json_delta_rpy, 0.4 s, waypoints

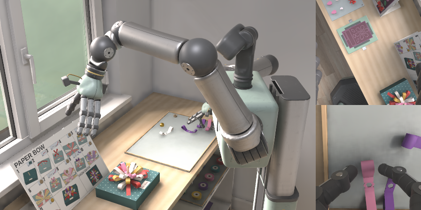R 78 -654 43, 10 -2 -99, 96 -25 10, 27, tips 0 -24 145, 23 102 130, 0 21 146, -23 102 130. L 589 196 551, 37 23 -90, 52 -85 0, 126, tips 0 76 145, 23 -74 147, 0 -74 147, -23 -74 147. Base. Camera 339 1317 1167, 0 -89 -45, -100 0 -1

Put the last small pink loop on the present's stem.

{"right": {"position": {"x": 0.0, "y": 0.0, "z": -10.0}, "rotation": {"roll": -0.1, "pitch": -0.1, "yaw": 0.0}, "thumb": {"thumb_x": 0.0, "thumb_y": 0.6, "thumb_z": 0.9}, "index": {"index_x": 0.0, "index_y": 0.3, "index_z": -0.2}, "middle": {"middle_x": 0.0, "middle_y": 1.2, "middle_z": 0.8}, "ring": {"ring_x": 0.0, "ring_y": 0.2, "ring_z": -0.2}}, "left": {"position": {"x": 0.1, "y": -0.1, "z": 0.1}}, "base": {"forward": -0.9, "left": -0.2, "turn_left": 0.0}}
